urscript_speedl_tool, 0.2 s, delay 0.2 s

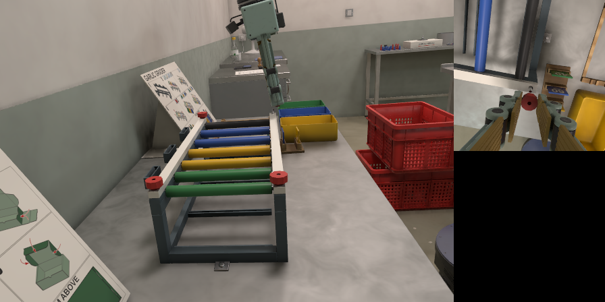R 118 184 973, 16 99 -1, 5 0 100, 26. Base. Camera 372, -3 32 95, 100 9 0

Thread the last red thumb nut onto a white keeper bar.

speedl(in_tool([0.022, 0.002, -0.004, 0.00, 0.00, 0.00]), a=5)
rq_move(255)
set_base([0.000, 0.000, 0.00])
